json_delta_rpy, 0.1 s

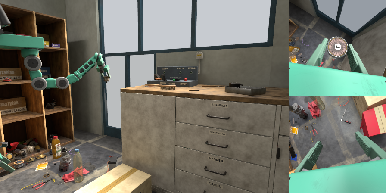R 335 -42 424, -6 57 -82, 100 -2 -9, 104. L 78 858 902, -30 58 -76, 89 46 0, 57. Base. Camera 1614 -223 988, -68 72 -15, 73 68 -1

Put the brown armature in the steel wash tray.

{"left": {"position": {"x": 6.3, "y": 12.7, "z": 19.0}, "rotation": {"roll": 0.1, "pitch": -0.2, "yaw": -0.7}, "grip": 0.42}}
